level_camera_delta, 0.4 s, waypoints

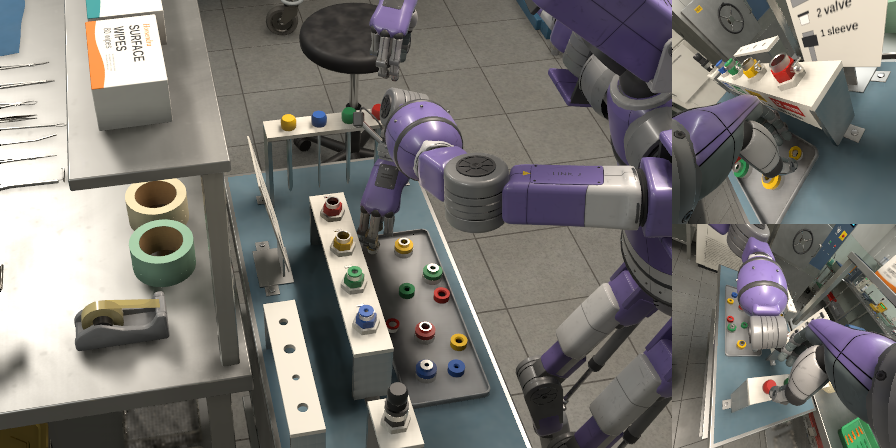R 112 994 1493, 0 100 0, -39 0 -92, 40, tips 15 19 124, 23 75 126, 7 75 125, -10 40 66. L 77 1220 1305, 0 100 0, 32 0 95, 28, tips 15 -25 125, 24 -68 125, 6 -68 125, -10 -40 66. Base. Camera 1268, 0 68 74, 100 -1 0

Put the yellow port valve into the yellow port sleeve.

R500501500t500500500i500500500m500499500r500500500 L499524501500500500499t500499500i500500500m500500500r500501500
